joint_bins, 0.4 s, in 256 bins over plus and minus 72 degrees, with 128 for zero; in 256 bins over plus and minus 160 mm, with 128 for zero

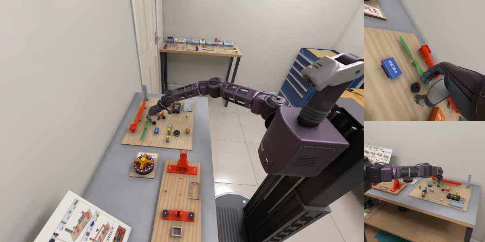R joints 84 47 -108 53 98 -31 -12, 647 -366 897, 5 -16 -99, 96 27 0, 34, tips 12 16 104, 20 63 105, 5 62 105, -8 34 56, -18 33 50. Torso joints 685. Base. Camera 441 433 1614, 3 -75 -66, -100 -7 4

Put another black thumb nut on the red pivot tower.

125 126 129 124 129 129 126 108 128 128 128 128 128 128 128 128 128 128 128 128 128 128 128 128 128 128 128
